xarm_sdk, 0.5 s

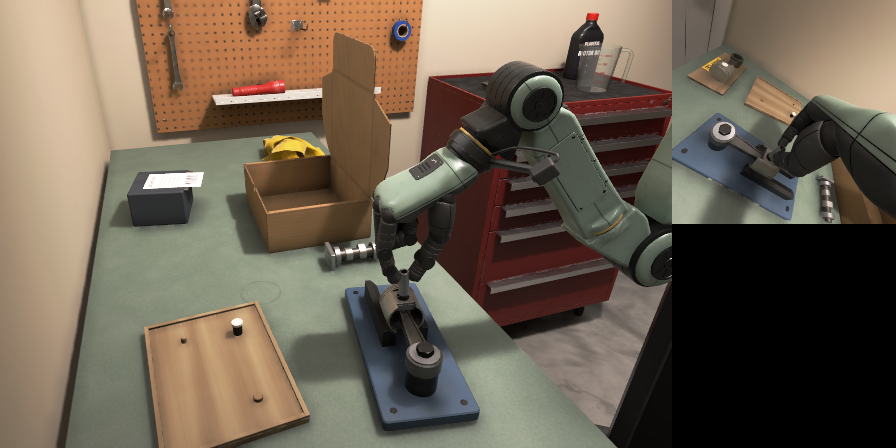R 546 -13 126, 4 -1 -100, 99 -9 4, 0, tips 20 43 148, 22 71 150, 8 54 76, -13 52 67. Base. Camera 778 497 490, -23 -85 -47, -97 25 1
arm.set_servo_cartesian([546.0, -12.6, 126.2, 177.6, 0.6, 84.6])
arm.set_gripper_position(3)
arm.move_thumb(20.4, 43.0, 148.1)
arm.move_index(22.1, 71.1, 149.7)
arm.move_middle(7.9, 53.9, 76.2)
arm.move_ring(-13.5, 52.1, 67.3)
base.move(0.0, 0.0, 0.0)

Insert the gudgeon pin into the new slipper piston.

arm.set_servo_cartesian([545.5, -11.8, 114.6, 177.6, 0.6, 84.6])
arm.set_gripper_position(0)
arm.move_thumb(21.7, 52.1, 145.2)
arm.move_index(22.8, 62.8, 147.4)
arm.move_middle(7.8, 53.4, 76.3)
arm.move_ring(-13.5, 52.2, 67.3)
base.move(-0.1, 0.0, 0.0)
